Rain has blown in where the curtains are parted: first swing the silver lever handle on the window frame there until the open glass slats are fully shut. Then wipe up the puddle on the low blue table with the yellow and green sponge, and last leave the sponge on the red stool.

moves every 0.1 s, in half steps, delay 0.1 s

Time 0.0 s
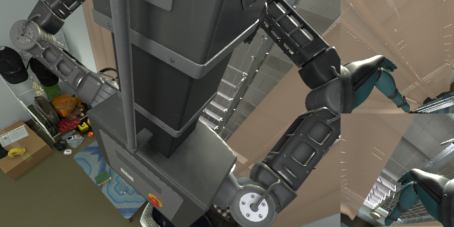C551 R582591420499600500561501579096t515488623i521606624m504606625r487607622e613571326 L473593460500600500440500420096t515512623i521394624m504394625r487393622e399593393

hold
R503508496503504505500 L494510509500500502500
R506522489506508509500 L485526522499502506500
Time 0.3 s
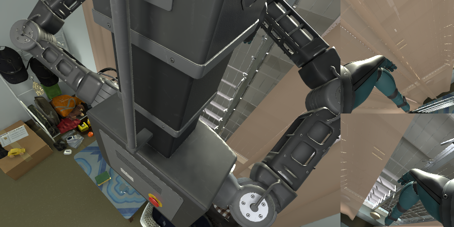C551 R582592420498600501562501579096t515488623i521606624m504606625r487607622e614571326 L473594460500600500440500420096t515512623i521394624m504394625r487393622e399593393

R510540482509512516500 L474544536498504510500
R511554474514518521500 L462560547500506512500
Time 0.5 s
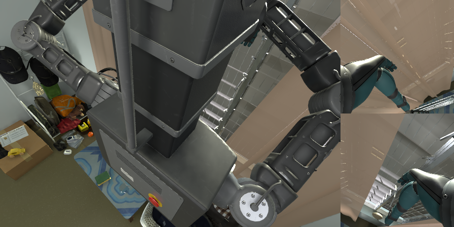C551 R582596418493600504565501576096t515488623i521606624m504606625r487607622e618573324 L470598464496600499438497421096t515512623i521394624m504394625r487393622e399595394

R514564470515522526500 L453570552499506514500
R515566468515522528500 L447574550499504516500
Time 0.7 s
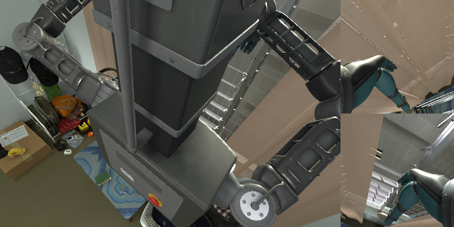C551 R583600416487599509569502572096t515488623i521606624m504606625r487607622e621575322 L467604468493600499437495423096t515512623i521394624m504394625r487393622e398596394

R514566470515522528500 L443570548501504516500
R514568470517522528500 L443568541501504515500
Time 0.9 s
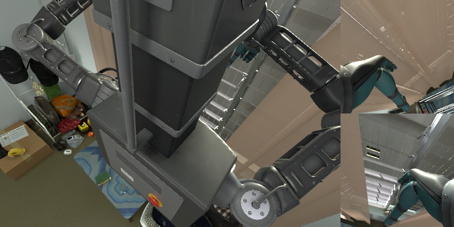C551 R585609412476595518576507565096t515488623i521606624m504606625r487607622e630583315 L459613475485599499436490424096t515512623i521394624m504394625r487393622e397596393

R513578474515520526500 L453556531502502513500
R512590480512516521500 L465540521500502510500
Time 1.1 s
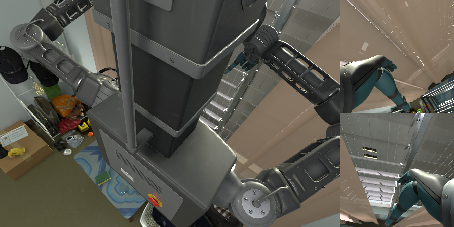C551 R586615410470592525579509561096t515488623i521606624m504606625r487607622e633585312 L455619478482598499436487425096t515512623i521394624m504394625r487393622e397596392

R510584490507510514500 L479524512
R507564497 L491510506
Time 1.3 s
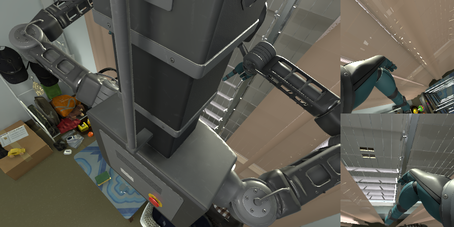C551 R587627408465588531582513556096t515488623i521606624m504606625r487607622e638594307 L451623480478598499435485425096t515512623i521394624m504394625r487393622e397596391

R504536501500502500500
R502516502
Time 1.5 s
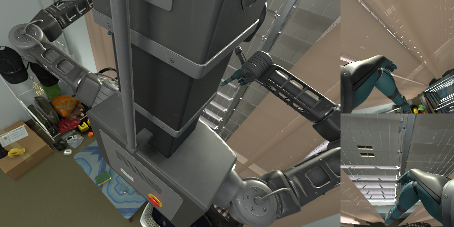C551 R587630408465588531582513556096t515488623i521606624m504606625r487607622e639595307 L451623480478598499435485425096t515512623i521394624m504394625r487393622e397596391

hold
hold
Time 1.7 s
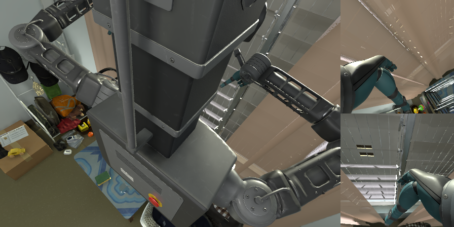C551 R587631408465588531582513556096t515488623i521606624m504606625r487607622e639596307 L451623480478598499435485425096t515512623i521394624m504394625r487393622e397596391

R500500500502500502500
R502502502505498507500
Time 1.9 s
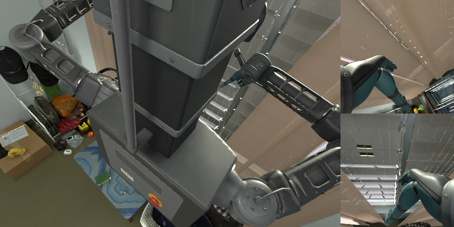C551 R587631408465588531582513556096t515488623i521606624m504606625r487607622e639596307 L451623480478598499435485425096t515512623i521394624m504394625r487393622e397596391

R503508507508494512500
R502512509513492517500
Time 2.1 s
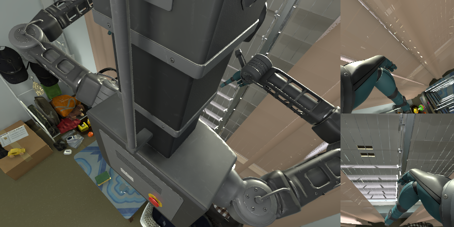C551 R587632409460586533580515558096t515488623i521606624m504606625r487607622e640598305 L451623480478598499435485425096t515512623i521394624m504394625r487393622e397596391

R504516511516492522500
R503518513518492524500
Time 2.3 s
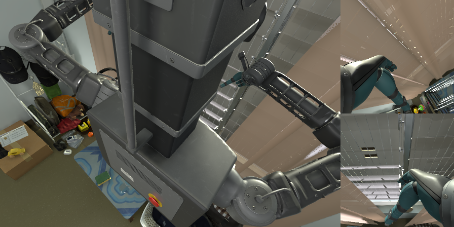C551 R587633410455582536578517560096t515488623i521606624m504606625r487607622e641600304 L451623480478598499435485425096t515512623i521394624m504394625r487393622e397596391

R503520513518490524500e515538468
R503528513516492520500e511534476 Le501492496
